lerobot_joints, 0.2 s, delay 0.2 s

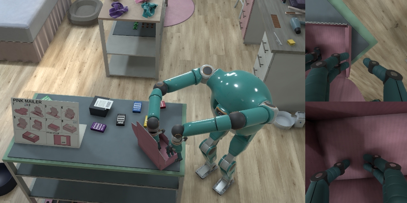R joints 99 46 -64 71 84 -93 -39, 610 -150 868, 0 2 -100, 9 100 2, 28, tips 0 -22 145, 12 23 147, -12 23 147. L joints 141 30 -124 64 -43 68 130, 601 20 950, 6 -1 -100, 8 100 0, 30, tips 0 24 145, 12 -23 147, -12 -23 146. Torso joints 409. Base. Camera 1340 680 2467, -45 -52 -73, -76 65 0
{"right_j1.pos": 99.4, "right_j2.pos": 46.4, "right_j3.pos": -63.6, "right_j4.pos": 71.1, "right_j5.pos": 84.3, "right_j6.pos": -92.7, "right_j7.pos": -39.0, "right_grip.pos": 23, "right_thumb_x.pos": 0.0, "right_thumb_y.pos": -22.3, "right_thumb_z.pos": 145.2, "right_index_x.pos": 11.5, "right_index_y.pos": 23.3, "right_index_z.pos": 146.9, "right_middle_x.pos": -11.5, "right_middle_y.pos": 23.3, "right_middle_z.pos": 147.0, "left_j1.pos": 141.4, "left_j2.pos": 29.7, "left_j3.pos": -123.9, "left_j4.pos": 63.5, "left_j5.pos": -42.9, "left_j6.pos": 67.7, "left_j7.pos": 129.6, "left_grip.pos": 24, "left_thumb_x.pos": 0.0, "left_thumb_y.pos": 24.2, "left_thumb_z.pos": 145.5, "left_index_x.pos": 11.5, "left_index_y.pos": -23.2, "left_index_z.pos": 146.7, "left_middle_x.pos": -11.5, "left_middle_y.pos": -22.6, "left_middle_z.pos": 146.4, "t1.pos": 408.6, "forward.pos": 0.0, "left.pos": 0.0, "turn_left.pos": 0.0}

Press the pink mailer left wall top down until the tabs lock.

{"right_j1.pos": 98.5, "right_j2.pos": 46.2, "right_j3.pos": -63.7, "right_j4.pos": 70.4, "right_j5.pos": 84.3, "right_j6.pos": -91.7, "right_j7.pos": -40.3, "right_grip.pos": 28, "right_thumb_x.pos": 0.0, "right_thumb_y.pos": -29.1, "right_thumb_z.pos": 147.2, "right_index_x.pos": 11.5, "right_index_y.pos": 22.9, "right_index_z.pos": 146.2, "right_middle_x.pos": -11.5, "right_middle_y.pos": 23.3, "right_middle_z.pos": 146.0, "left_j1.pos": 141.0, "left_j2.pos": 29.2, "left_j3.pos": -123.8, "left_j4.pos": 62.2, "left_j5.pos": -42.8, "left_j6.pos": 68.3, "left_j7.pos": 129.1, "left_grip.pos": 24, "left_thumb_x.pos": 0.0, "left_thumb_y.pos": 24.1, "left_thumb_z.pos": 145.5, "left_index_x.pos": 11.5, "left_index_y.pos": -23.9, "left_index_z.pos": 146.2, "left_middle_x.pos": -11.5, "left_middle_y.pos": -22.8, "left_middle_z.pos": 146.0, "t1.pos": 408.0, "forward.pos": 0.0, "left.pos": 0.0, "turn_left.pos": 0.0}
